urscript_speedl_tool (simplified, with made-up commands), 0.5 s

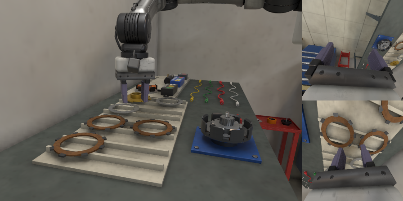R -41 145 552, 0 100 0, -97 0 -24, 42. L 460 -92 284, 0 100 0, -96 0 29, 94. Base. Camera 249, 1 27 96, 100 -2 0

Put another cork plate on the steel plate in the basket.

right: speedl(in_tool([-0.069, 0.134, 0.064, 0.00, 0.00, 0.00]), a=5)
right: rq_move(141)
left: speedl(in_tool([0.000, 0.000, 0.000, 0.00, 0.00, 0.00]), a=5)
left: rq_move(0)
set_base([0.000, 0.000, 0.000])
